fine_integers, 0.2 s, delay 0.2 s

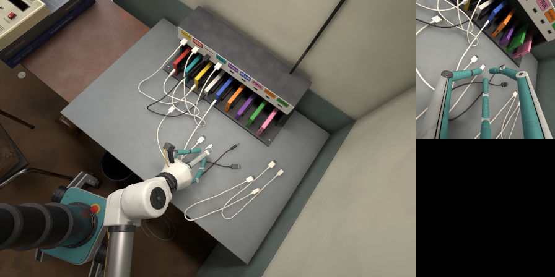R 388 -443 57, 67 -26 -69, -20 -96 17, 20, tips 0 -17 200, 14 8 199, -14 8 200. Base. Camera 180 -464 841, 32 3 -95, 33 -94 8
38781,-44258,5707,26838,-1774,10973,2024,0,-1656,19978,1429,848,19944,-1424,810,19954,0,0,0

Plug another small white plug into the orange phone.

38539,-42925,5460,27113,-1473,11197,2018,0,-1576,19915,1440,853,19939,-1464,800,19885,-4,5,-1
